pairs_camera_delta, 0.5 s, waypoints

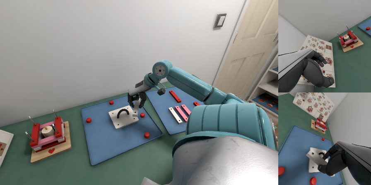R -12 63 643, 0 80 60, -99 -8 12, 8, tips 15 31 124, 16 62 125, 6 45 63. L -385 227 254, 0 80 60, 77 39 -51, 50, tips 15 -14 124, 21 -79 125, 4 -79 125. Base. Head -59 37. Camera 559, 0 -80 -60

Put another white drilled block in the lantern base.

R: position x=-179 y=-15 z=-43 rotation rx=+0.2 ry=+22.0 rz=+16.9 grip=-8 thumb thumb_x=+2 thumb_y=+15 thumb_z=-5 index index_x=+2 index_y=-13 index_z=-4 middle middle_x=+0 middle_y=+0 middle_z=+0 | L: grip=-1 thumb thumb_x=+0 thumb_y=+0 thumb_z=+0 index index_x=+0 index_y=+0 index_z=+0 middle middle_x=+0 middle_y=+0 middle_z=+0 | base forward=+0 left=+0 turn_left=+0.0 | head pan=+0.2 tilt=+0.0
